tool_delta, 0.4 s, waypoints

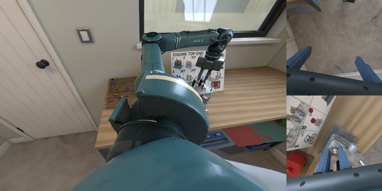R 334 279 477, 0 100 0, 80 1 -60, 19. L -459 230 -36, 0 100 0, -22 0 -98, 110. Base. Head -77 40. Camera 454, 0 64 77, 100 0 0

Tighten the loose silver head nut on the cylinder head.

R500501500500499406500 L500500500 B500500500 E501500
